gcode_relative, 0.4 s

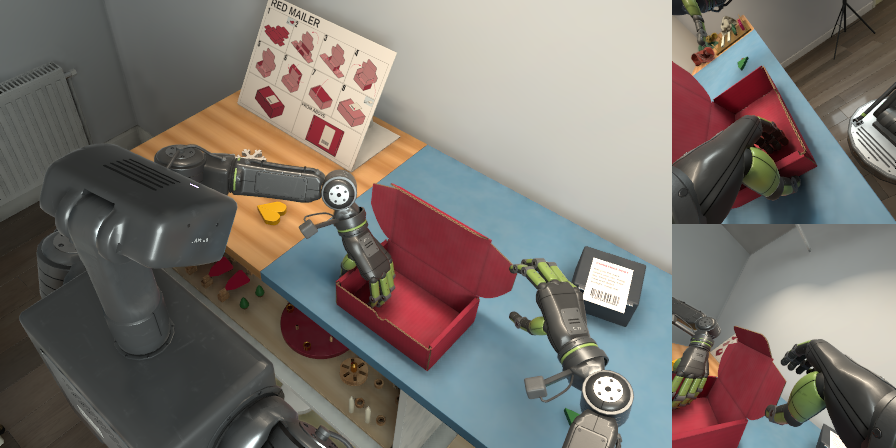R 543 -230 1057, 32 76 -56, 46 39 79, 65, tips 15 7 124, 21 87 125, 4 87 126, -13 87 122, -27 89 109. L 471 51 882, -13 8 -99, 0 100 8, 49, tips 15 -15 124, 21 -78 125, 4 -79 125, -12 -79 121, -28 -81 109. Base. Camera -141 -454 1893, 51 47 -72, 68 -74 0

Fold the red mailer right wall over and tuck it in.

T1 G91 G1 X8.1 Y-14.0 Z-23.7 A0.5 B15.6 C-4.8 S64.7
T2 G91 G1 X0.0 Y0.0 Z0.0 A0.0 B0.0 C0.0 S45.2
